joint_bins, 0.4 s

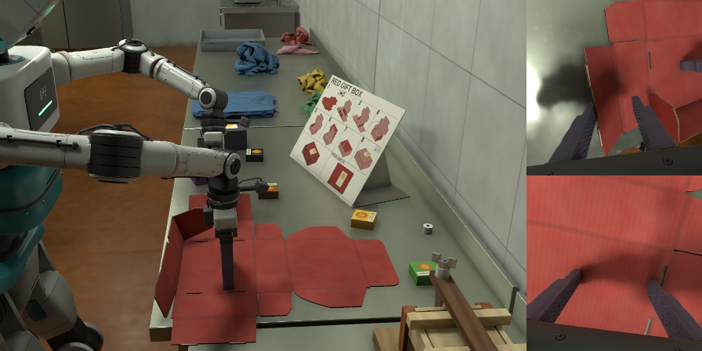R joints 90 18 -113 75 -84 68 -126, 521 -98 15, 1 0 -100, 4 -100 0, 104. L joints 88 49 -104 90 111 -59 32, 493 177 66, 0 -42 -91, -1 -91 42, 54. Torso joints 365. Base. Camera 541 -1266 750, 5 92 -40, 100 -6 -1

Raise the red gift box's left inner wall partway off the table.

128 128 128 128 128 128 128 207 152 105 128 138 122 115 169 88 128 128 128 128
